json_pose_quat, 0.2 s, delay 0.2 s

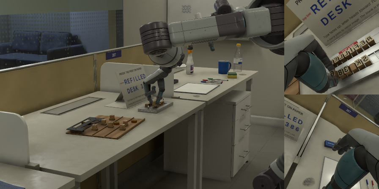R 648 -248 288, 0 0 -100, 100 0 0, 119, tips 21 -14 152, 30 130 154, 6 130 155. L 673 180 54, -10 10 -99, -97 -24 7, 3, tips 22 -41 153, 24 -74 155, 9 -56 79. Base. Camera -602 2032 555, 58 -79 -20, -81 -59 0
{"right": {"position": [0.648, -0.248, 0.288], "rotation": [0.000, -0.707, -0.707, 0.000], "gripper": 0.119, "thumb": [0.021, -0.014, 0.152], "index": [0.030, 0.130, 0.154], "middle": [0.006, 0.130, 0.155]}, "left": {"position": [0.673, 0.180, 0.054], "rotation": [0.009, -0.783, 0.618, 0.069], "gripper": 0.003, "thumb": [0.022, -0.041, 0.153], "index": [0.024, -0.074, 0.155], "middle": [0.009, -0.056, 0.079]}, "base": [0.000, 0.000, 0.000]}

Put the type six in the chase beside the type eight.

{"right": {"position": [0.647, -0.249, 0.288]}, "left": {"position": [0.674, 0.180, 0.045], "rotation": [0.009, -0.783, 0.618, 0.068], "gripper": 0.000, "thumb": [0.024, -0.054, 0.149], "index": [0.026, -0.061, 0.151]}}
